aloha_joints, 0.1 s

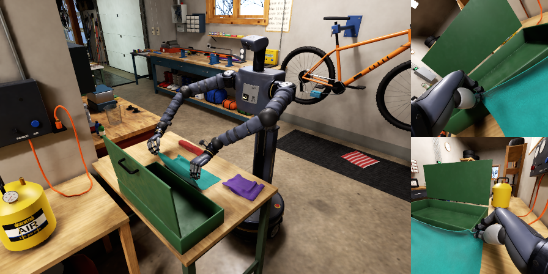R joints 72 43 -112 55 43 28 85, 702 -258 121, 27 68 -68, 92 4 39, 0, tips 16 44 125, 24 52 126, 6 49 127, -13 47 122, -28 49 110. L joints 85 20 -122 79 15 -53 108, 701 99 121, 40 5 -92, -92 3 -39, 0, tips 14 -48 123, 24 -54 127, 3 -46 125, -12 -47 122, -28 -49 109. Torso joints 772. Base. Camera 1371 953 926, -59 -66 -46, -74 68 -2
[1.481, 0.345, -2.129, 1.387, 0.258, -0.917, 1.885, 0.00, 0.014, -0.048, 0.123, 0.024, -0.054, 0.127, 0.003, -0.046, 0.125, -0.012, -0.047, 0.122, -0.028, -0.049, 0.109, 1.250, 0.754, -1.961, 0.967, 0.751, 0.493, 1.481, 0.00, 0.016, 0.044, 0.125, 0.024, 0.052, 0.126, 0.006, 0.049, 0.127, -0.013, 0.047, 0.122, -0.028, 0.049, 0.110, 0.772, 0.000, 0.000, 0.000]

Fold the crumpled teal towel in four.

[1.471, 0.367, -2.124, 1.450, 0.215, -0.968, 1.910, 0.00, 0.019, -0.073, 0.108, 0.019, -0.031, 0.116, 0.005, -0.039, 0.121, -0.012, -0.047, 0.122, -0.028, -0.049, 0.109, 1.216, 0.805, -1.901, 1.053, 0.777, 0.454, 1.394, 0.00, 0.019, 0.077, 0.109, 0.018, 0.031, 0.117, 0.005, 0.039, 0.121, -0.013, 0.048, 0.122, -0.028, 0.049, 0.110, 0.772, 0.000, 0.000, 0.000]
